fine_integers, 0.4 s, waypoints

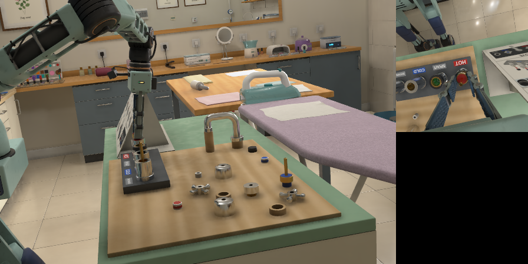R 414 256 110, -17 -1 -99, -6 100 0, 31. Base. Camera 365 -1171 436, 16 96 -24, 98 -19 -10
41438,25579,10950,849,-29718,70,3076,0,0,0

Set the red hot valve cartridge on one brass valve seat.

41441,25584,10750,843,-29725,90,4571,-12,18,-2
